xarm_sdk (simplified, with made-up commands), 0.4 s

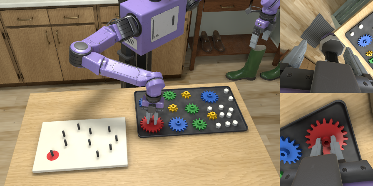R 448 -379 900, 9 -11 -99, -77 -64 0, 22. L 556 211 1125, 0 0 -100, 0 -100 0, 94. Base. Camera 1094 -1007 1912, -55 48 -68, 66 75 -1
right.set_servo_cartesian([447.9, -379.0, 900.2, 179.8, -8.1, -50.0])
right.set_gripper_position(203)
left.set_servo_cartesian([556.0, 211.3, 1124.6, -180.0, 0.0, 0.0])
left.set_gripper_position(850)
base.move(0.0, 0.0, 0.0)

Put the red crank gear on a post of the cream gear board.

right.set_servo_cartesian([446.9, -381.5, 927.1, 179.8, -8.1, -49.2])
right.set_gripper_position(1)
